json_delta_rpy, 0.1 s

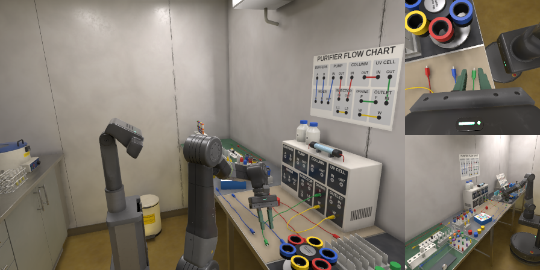R 379 79 83, -8 -49 -87, -99 16 0, 26. Base. Camera -92 -683 683, 26 94 -23, 96 -28 -4

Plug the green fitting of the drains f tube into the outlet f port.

{"arm": {"position": {"x": -0.1, "y": 1.3, "z": -17.2}, "rotation": {"roll": -0.1, "pitch": 0.1, "yaw": -2.3}}}
